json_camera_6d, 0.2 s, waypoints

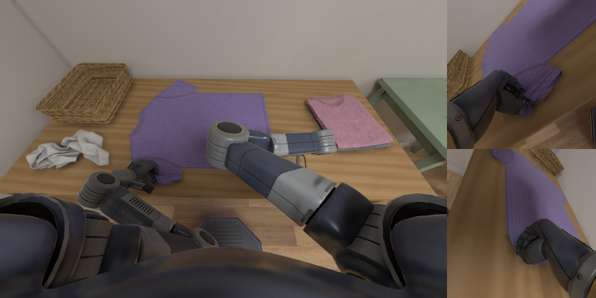R 184 53 642, 0 52 85, -87 -41 25, 0, tips 16 43 121, 21 56 123, 4 58 123, -12 58 122, -27 60 109. L -281 113 604, 0 52 85, -11 85 -52, 0, tips 16 -43 121, 20 -57 123, 4 -58 123, -12 -59 122, -28 -61 110. Base. Head 0 58. Camera 1386, 0 -53 -85
{"right": {"position": [0.184, 0.053, 0.642], "rotation": [-0.485, 0.744, -0.459, -0.874, -0.414, 0.253], "gripper": 0.000, "thumb": [0.016, 0.043, 0.121], "index": [0.021, 0.056, 0.123], "middle": [0.004, 0.058, 0.123], "ring": [-0.012, 0.058, 0.122], "little": [-0.027, 0.060, 0.109]}, "left": {"position": [-0.281, 0.113, 0.604], "rotation": [0.993, 0.100, -0.057, -0.115, 0.847, -0.519], "gripper": 0.000, "thumb": [0.016, -0.043, 0.121], "index": [0.020, -0.057, 0.123], "middle": [0.004, -0.058, 0.123], "ring": [-0.012, -0.059, 0.122], "little": [-0.028, -0.061, 0.110]}, "base": [0.000, 0.000, 0.000], "head": [0.001, 1.013]}

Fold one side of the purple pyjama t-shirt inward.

{"right": {"position": [0.181, 0.053, 0.645], "rotation": [-0.485, 0.744, -0.460, -0.875, -0.413, 0.253], "gripper": 0.000, "thumb": [0.018, 0.061, 0.113], "index": [0.021, 0.046, 0.120], "middle": [0.004, 0.054, 0.122], "ring": [-0.012, 0.057, 0.122], "little": [-0.027, 0.058, 0.109]}, "left": {"position": [-0.280, 0.112, 0.608], "rotation": [0.993, 0.099, -0.058, -0.115, 0.845, -0.522], "gripper": 0.000, "thumb": [0.019, -0.064, 0.111], "index": [0.020, -0.045, 0.119], "middle": [0.004, -0.053, 0.122], "ring": [-0.012, -0.057, 0.122], "little": [-0.027, -0.059, 0.110]}, "base": [0.000, 0.000, 0.000], "head": [0.001, 1.012]}
